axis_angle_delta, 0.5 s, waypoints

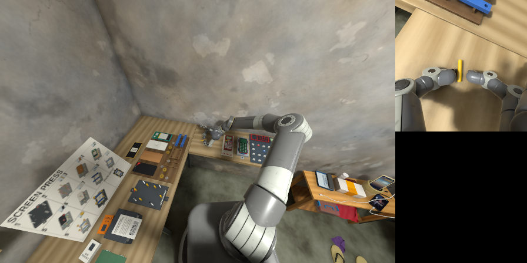R 670 73 10, 10 66 -74, 99 3 17, 15, tips 0 -20 157, 30 125 157, 0 18 160, -30 122 159. Base. Camera 18 153 831, 67 -3 -74, -5 -100 0

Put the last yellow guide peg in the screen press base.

position: 0.1 0.0 -0.2; rotation: -0.27 -0.65 0.71 0.5; gripper: 0.2; thumb: 0.0 0.6 0.1; index: 0.0 0.0 0.0; middle: 0.0 -0.9 0.0; ring: 0.0 0.2 -0.2
base: 0.0 0.0 0.0
